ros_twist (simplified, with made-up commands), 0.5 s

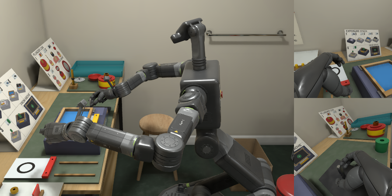R 630 -75 78, 70 37 -61, 47 -88 0, 38, tips 15 21 125, 24 73 125, 7 73 125, -10 40 66, -21 39 60. L 562 421 189, 30 -63 -72, -95 -23 -20, 70, tips 15 -4 124, 24 -89 125, 6 -89 125, -10 -41 66, -21 -39 60. Base. Camera 1 1318 831, 19 -88 -44, -98 -22 0

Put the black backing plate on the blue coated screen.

right_twist: {linear: {x: 0.003, y: 0.001, z: -0.003}, angular: {x: 0.00, y: 0.00, z: 0.00}}
right_gripper: {position: 0.022}
right_thumb: {thumb_x: 0.000, thumb_y: 0.022, thumb_z: 0.002}
right_index: {index_x: -0.002, index_y: -0.010, index_z: 0.002}
right_middle: {middle_x: -0.006, middle_y: -0.012, middle_z: 0.002}
right_ring: {ring_x: 0.000, ring_y: 0.000, ring_z: 0.000}
right_little: {little_x: 0.000, little_y: 0.000, little_z: 0.000}
left_twist: {linear: {x: 0.000, y: 0.000, z: 0.000}, angular: {x: 0.00, y: 0.00, z: 0.00}}
left_gripper: {position: 0.069}
left_thumb: {thumb_x: 0.000, thumb_y: 0.000, thumb_z: 0.000}
left_index: {index_x: 0.000, index_y: 0.000, index_z: 0.000}
left_middle: {middle_x: 0.000, middle_y: 0.000, middle_z: 0.000}
left_ring: {ring_x: 0.000, ring_y: 0.000, ring_z: 0.000}
left_little: {little_x: 0.000, little_y: 0.000, little_z: 0.000}
cmd_vel: {linear: {x: 0.000, y: 0.000}, angular: {z: 0.000}}
